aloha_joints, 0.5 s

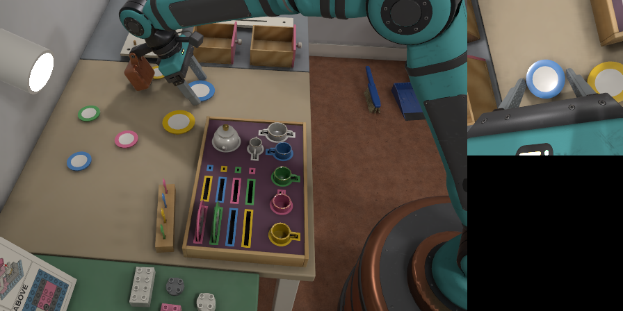R joints 20 29 85 -9 92 -19, 752 -296 16, -47 0 -88, 0 100 0, 82. Camera 560 504 731, 8 -64 -77, -99 -12 0
[0.357, 0.502, 1.486, -0.162, 1.610, -0.327, 0.74]

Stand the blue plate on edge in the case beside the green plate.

[0.356, 0.502, 1.484, -0.161, 1.612, -0.327, 0.64]
